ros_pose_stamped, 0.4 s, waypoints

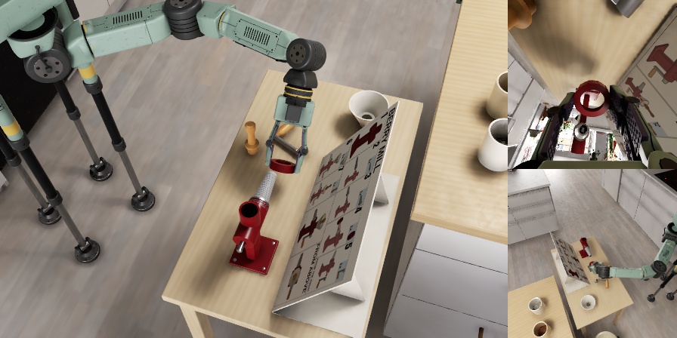R 852 168 94, 25 -64 -73, 87 48 -12, 56. Base. Camera 1354 -426 1178, -41 40 -82, 75 65 -5
pose: {position: {x: 0.8520, y: 0.1676, z: 0.0945}, orientation: {x: 0.454, y: 0.810, z: -0.235, w: 0.286}}
gripper: {position: 0.0561}
base: {forward: 0.0000, left: 0.0000, turn_left: 0.000}

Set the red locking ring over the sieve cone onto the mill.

pose: {position: {x: 0.8527, y: 0.1550, z: 0.1164}, orientation: {x: 0.365, y: 0.733, z: -0.387, w: 0.424}}
gripper: {position: 0.0505}
base: {forward: 0.0001, left: -0.0001, turn_left: 0.000}
